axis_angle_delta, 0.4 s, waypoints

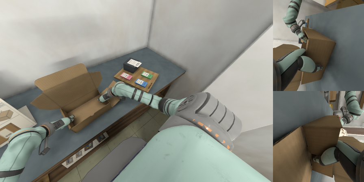R 514 -133 21, 68 3 -74, -2 100 2, 0, tips 14 35 104, 18 45 105, 5 44 105. L 485 103 28, 51 1 -86, -4 100 -1, 3, tips 11 -39 104, 16 -55 104, 4 -56 103. Base. Camera 96 -50 591, 43 -45 -78, -66 -75 6

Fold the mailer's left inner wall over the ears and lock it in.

right position: 0.1 0.0 -0.4; rotation: 0.60 0.76 0.26 0.3; thumb: 0.8 3.5 -2.3; index: -0.2 -2.4 -1.4; middle: -0.1 -1.3 -0.8
left position: 0.2 -0.2 -1.2; rotation: 0.87 -0.15 0.48 6.3; gripper: 0.0; thumb: 0.6 -3.4 -2.2; index: 0.1 1.8 -0.7; middle: 0.0 0.6 -0.2
base: 0.0 -0.1 0.0
